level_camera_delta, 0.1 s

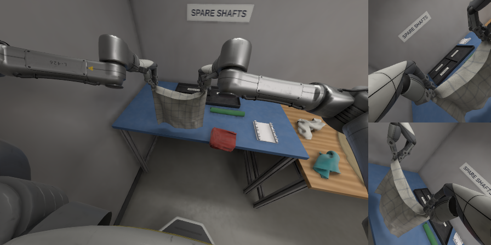R 92 301 491, 4 98 21, -34 -18 92, 0, tips 20 57 129, 27 61 136, 5 57 135, -11 53 132. L -145 300 542, 4 98 21, -41 20 -89, 0, tips 17 -43 134, 26 -54 136, 5 -51 135, -11 -51 132. Base. Head 12 46. Camera 634, 0 72 69, 100 0 0

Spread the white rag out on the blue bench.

R499501492501503500500t502524485i494476488m501489494r500500500 L498502492501499499500t505463480i493524488m500512493r500499500
